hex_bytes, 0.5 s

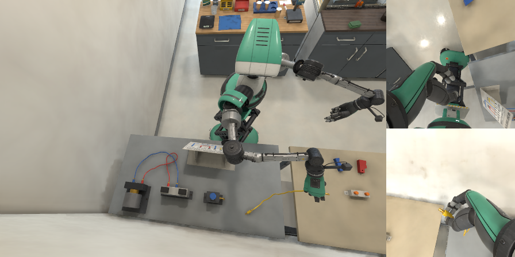R 483 936 83, 46 88 -10, -30 5 -95, 10, tips 15 35 124, 23 60 125, 6 60 125, -11 43 56, -22 42 51. L 677 1008 496, -91 41 -11, -38 -90 -20, 29, tips 15 -25 125, 24 -69 126, 7 -69 126, -10 -40 66, -21 -39 59. Base. Camera 1355, -10 90 42, 99 11 0

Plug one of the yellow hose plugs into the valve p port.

3087C68DF7A882AAB4FFF8008008008087F97F3800800800800800800800800800800800800800800800B26800800800800800800800800800800800800800800800800800800
